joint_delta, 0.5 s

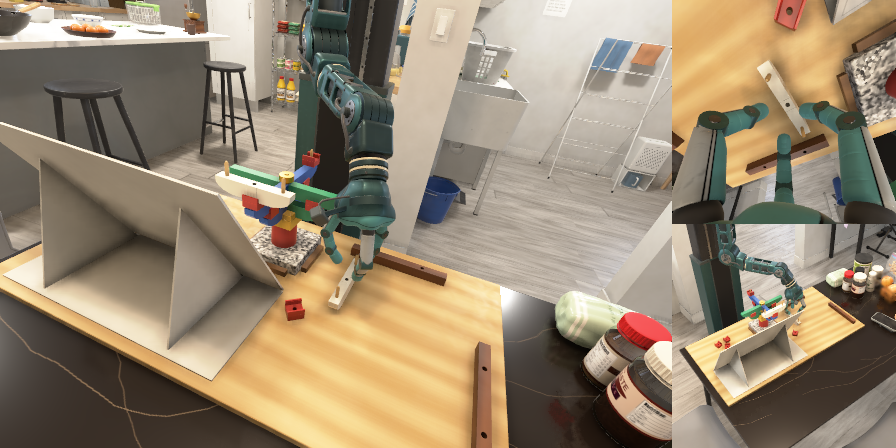R joints -36 -9 94 -10 -46 -165, 335 171 82, 0 0 -100, -90 -43 0, 43, tips 0 -30 152, 26 15 153, -25 15 153. Torso joints 831. Base. Camera 789 234 444, -82 -19 -54, -30 95 12

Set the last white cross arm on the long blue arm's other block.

R505508456500537498501t500500500i500500500m500500500 B500500500
